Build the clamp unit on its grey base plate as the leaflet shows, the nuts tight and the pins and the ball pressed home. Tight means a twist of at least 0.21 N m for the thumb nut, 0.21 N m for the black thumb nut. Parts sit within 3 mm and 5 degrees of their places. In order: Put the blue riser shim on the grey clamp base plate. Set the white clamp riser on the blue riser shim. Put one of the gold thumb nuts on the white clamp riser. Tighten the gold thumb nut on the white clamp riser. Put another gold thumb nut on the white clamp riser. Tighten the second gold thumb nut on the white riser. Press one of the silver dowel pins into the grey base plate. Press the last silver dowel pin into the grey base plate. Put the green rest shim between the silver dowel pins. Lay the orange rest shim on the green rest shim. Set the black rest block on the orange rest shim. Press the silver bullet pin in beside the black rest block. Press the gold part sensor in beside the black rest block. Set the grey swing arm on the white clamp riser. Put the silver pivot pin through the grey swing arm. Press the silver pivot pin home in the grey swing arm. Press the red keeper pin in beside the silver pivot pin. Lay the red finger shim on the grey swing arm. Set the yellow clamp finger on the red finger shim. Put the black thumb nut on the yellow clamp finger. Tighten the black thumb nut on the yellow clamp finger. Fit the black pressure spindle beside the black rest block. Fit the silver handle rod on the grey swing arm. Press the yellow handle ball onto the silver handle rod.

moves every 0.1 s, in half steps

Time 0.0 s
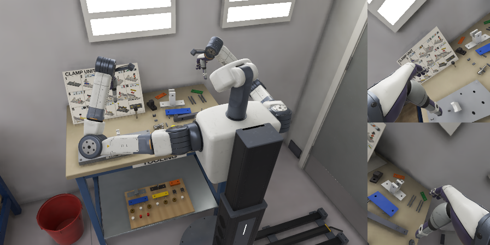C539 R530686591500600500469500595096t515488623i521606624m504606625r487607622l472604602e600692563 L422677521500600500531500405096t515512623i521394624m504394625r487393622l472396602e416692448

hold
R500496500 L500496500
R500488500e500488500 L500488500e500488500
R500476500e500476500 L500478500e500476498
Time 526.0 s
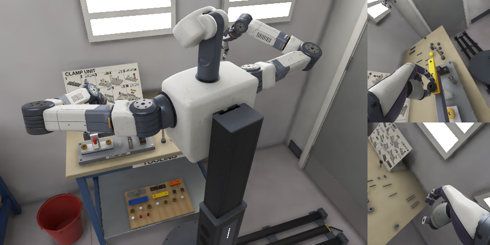C539 R553657584500600501432500573036t515521624i524572625m506572625r490540566l478539559e639630528 L425712510501600500416501446001t500464624i528439626m507456572r490459565l479460559e389637424

Lt496504500i505499499
Lt497506500i503498499
Lt502508500i497495500
Lt510509500i489492500
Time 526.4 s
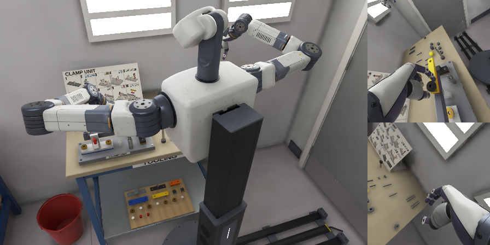C539 R552657584500600501432500573036t515521624i524572625m506572625r490540566l478539559e639630528 L425712509501600500416501446008t497469624i532436625m507456572r490459565l479460559e389637424

Lt517509500i484493500
Lt516505500i487497500
Lt509498500i493503500
Lt504490498i499511498
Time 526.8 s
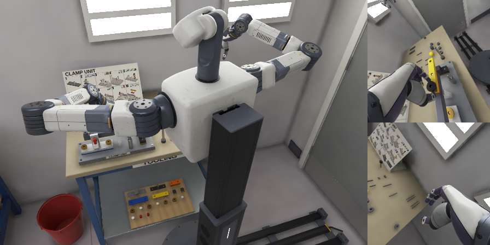C539 R552657584500600501432500573036t515521624i524572625m506572625r490540566l478539559e639630528 L425712509501600500416501446018t515476624i515431626m507456572r490459565l479460559e389637424

Lt501485497i501515497
Lt497486497i502514497
hold
Lt496486497i503514496
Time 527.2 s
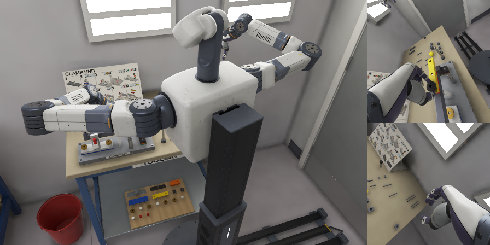C539 R552657584500600501432500573036t515521624i524572625m506572625r490540566l478539559e639630528 L425712509501600500416501446013t514473624i515434626m507456572r490459565l479460559e389637424

Lt497486497i505514496
Lt496484497i505515496
Lt497483497i505515496
Lt498483498i503516496
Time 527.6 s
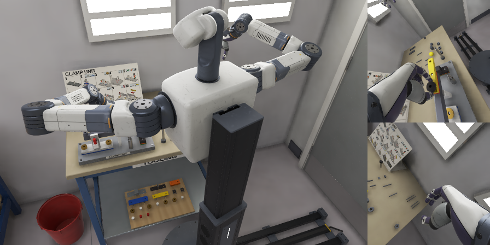C539 R552657584500600501432500573036t515521624i524572625m506572625r490540566l478539559e639630528 L425712509501600500416501446010t508471624i521435626m507456572r490459565l479460559e389637424

Lt500483498i502516496
Lt502484498i499516496
Lt496499500i503503500
Lt495502500i504500500
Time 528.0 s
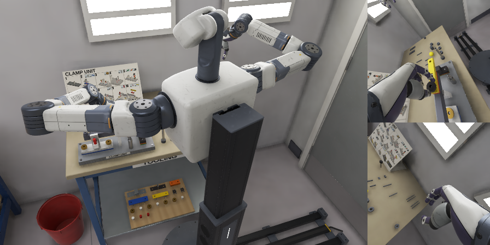C539 R552657584500600501432500573036t515521624i524572625m506572625r490540566l478539559e639630528 L425712509501600500416501446003t501465625i529439626m507456572r490459565l479460559e389637423

Lt495503499i504499499
Lt500505500i500496499
Lt507508500i492492500
Lt515509500i486491500
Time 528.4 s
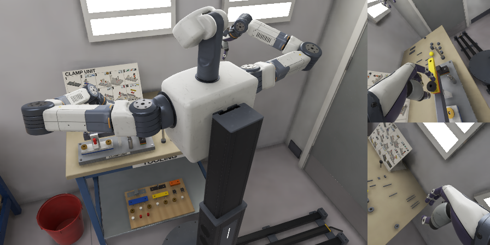C539 R552657584500600501432500573036t515521624i524572625m506572625r490540566l478539559e639630528 L425712509501600500416501446010t499470625i530435625m507456572r490459565l479460559e389637424

Lt516507500i484494500
Lt511501500i490500500
Lt505493499i496508499
Lt502486497i501515497
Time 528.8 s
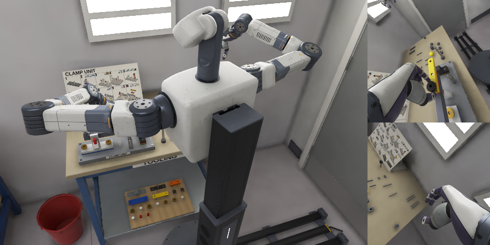C539 R552657584500600501432500573036t515521624i524572625m506572625r490540566l478539559e639630528 L425712509501600500416501446015t515474625i515432626m507456572r490459565l479460559e389637424

Lt501485497i502515497
Lt497487497
Li503513497
Lt496487497i504514496
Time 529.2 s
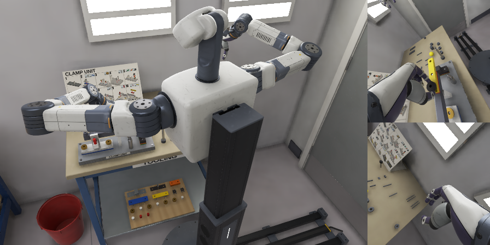C539 R552657584500600501432500573036t515521624i524572625m506572625r490540566l478539559e639630528 L425712509501600500416501446012t513472624i515434626m507456572r490459565l479460559e389637424

Lt496486497i505514496
Lt496485497i505515496
Lt497484497i504516496
Lt499483498i503516496
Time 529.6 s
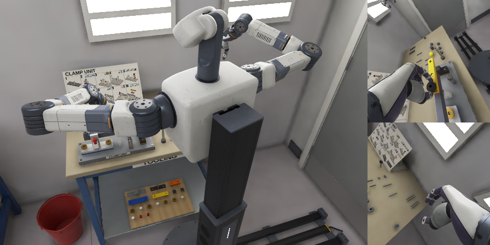C539 R552657584500600501432500573036t515521624i524572625m506572625r490540566l478539559e639630528 L425712509501600500416501446008t506469624i524436626m507456572r490459565l479460559e389637424

Lt500484498i500516496
Lt502485498i498516495
Lt495500500i503501500
Lt494503500i504499500
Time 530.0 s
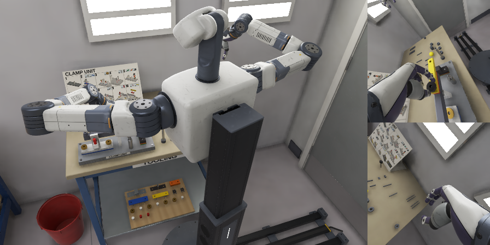C539 R552657584500600501432500573036t515521624i524572625m506572625r490540566l478539559e639630528 L425712509501600500416501446002t501465624i530439626m507456572r490459565l479460559e389637423

Lt497505500i502497500
Lt504508500i496494500
Lt512509500i488492500
Lt517508500i484493500
